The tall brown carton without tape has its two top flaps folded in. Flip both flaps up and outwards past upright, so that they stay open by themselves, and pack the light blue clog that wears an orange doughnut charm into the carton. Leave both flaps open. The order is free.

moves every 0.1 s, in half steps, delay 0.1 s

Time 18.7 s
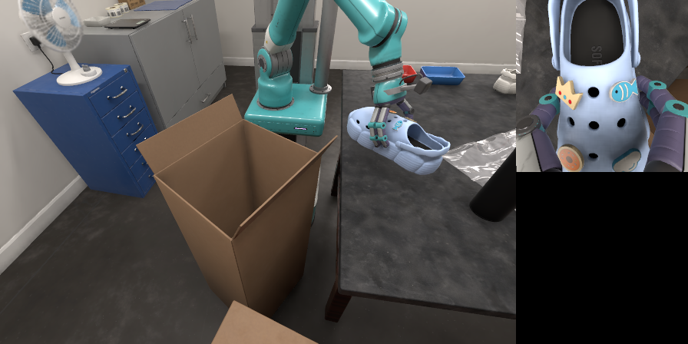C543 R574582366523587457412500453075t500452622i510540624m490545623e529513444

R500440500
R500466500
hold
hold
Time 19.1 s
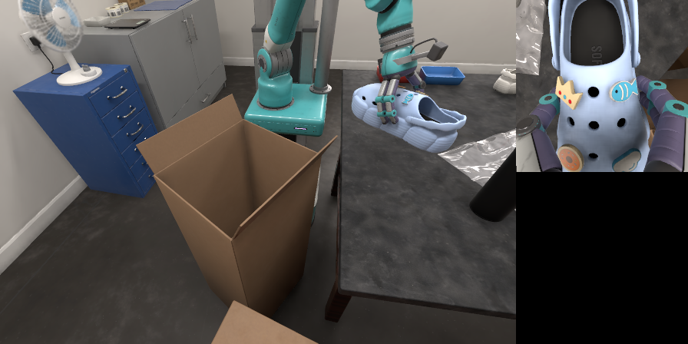C543 R574569366523588457411500453075t500452622i510540624m490545623e528511446

hold
R474500501500508500500
R447500503500520500500
R419500504502530499500
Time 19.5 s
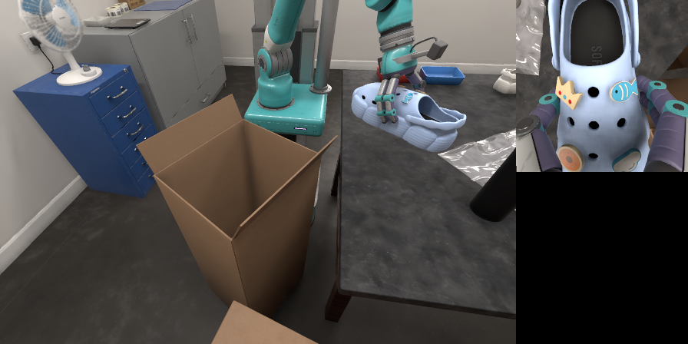C543 R571569366521587456410500457075t500452622i510540624m490545623e526510448

R405500502503536500500
R398500503503538500500
R395502503504540502500
R395502503506540500500
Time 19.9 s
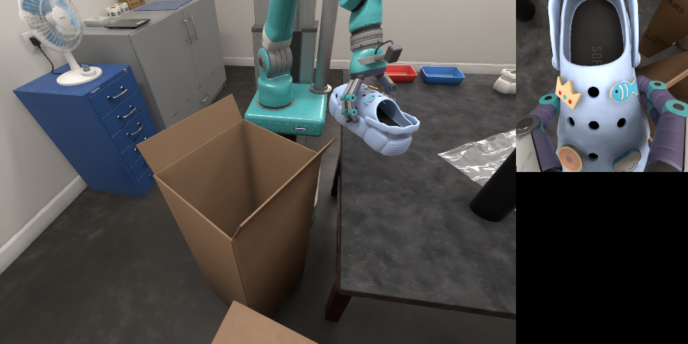C543 R554569366512588454403501477075t500452622i510540624m490545623e521508452

R395502503504540502500
R395500503503540500500
R395500503503540500500
R393500502503540500500
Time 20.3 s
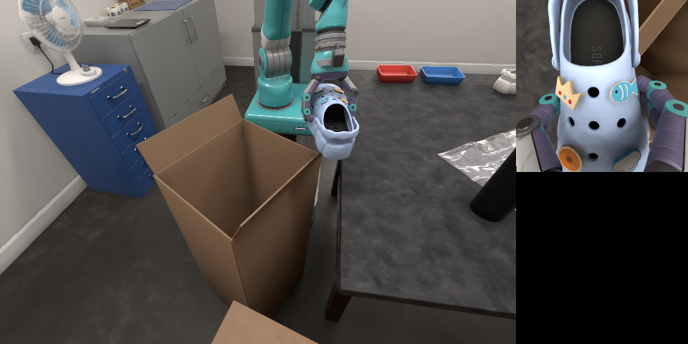C543 R529570367498589455400502509075t500452622i510540624m490545623e515506456

R393500502504540502500
R393500502504540502500
R396502502504540502500
R396502502503540500500
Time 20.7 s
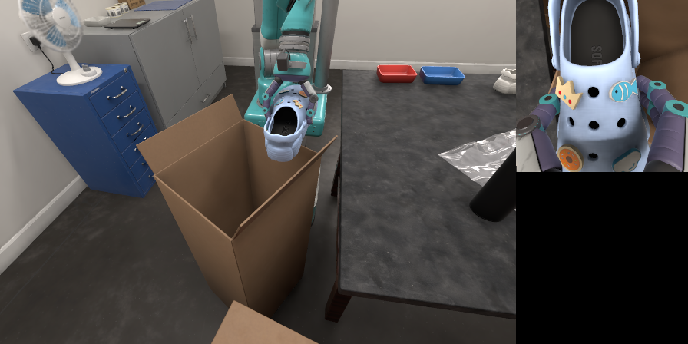C543 R510570367487590459406502533075t500452622i510540624m490545623e512506455

R396508502503540500500
R401526501507538499500
R409550501510534497500
R435578501513524494500
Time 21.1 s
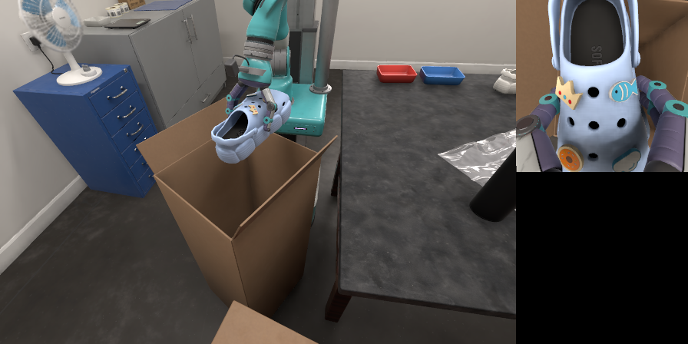C543 R489572368478592466418501557075t500452622i510540624m490545623e509507451

R463598503513514491500
R486610502514506488500
R495612504515502487500
R503614503515500487500
